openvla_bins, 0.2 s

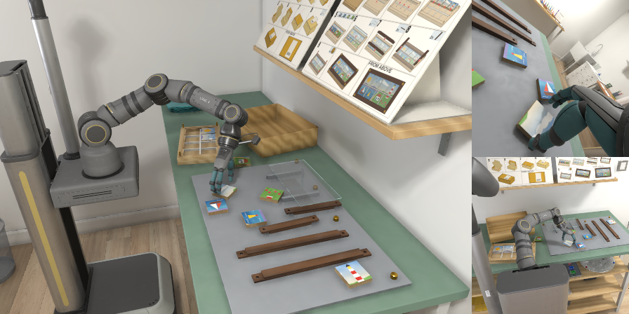R -36 85 1136, 3 89 46, -49 41 -77, 68, tips 12 -1 104, 18 79 106, 4 79 105. Base. Camera 631, -3 -89 -45

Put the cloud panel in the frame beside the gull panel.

128 134 131 128 129 127 213 128 128 128 128 128 128 128 128 128 128 128 128
